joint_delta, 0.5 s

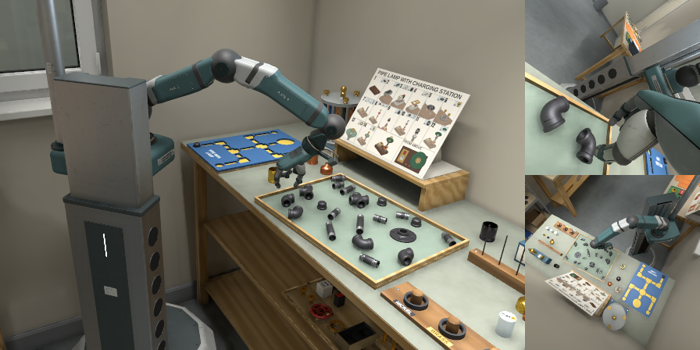R joints 85 56 65 99 154, 107 -499 88, 26 13 -96, -44 90 0, 24, tips 15 19 125, 15 74 126, 6 43 74. Torso joints 664. Base. Camera -1240 -811 743, 87 26 -41, 29 -96 3

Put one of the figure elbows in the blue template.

R500528499473499501t500499500i500500500m500500500 B500500500
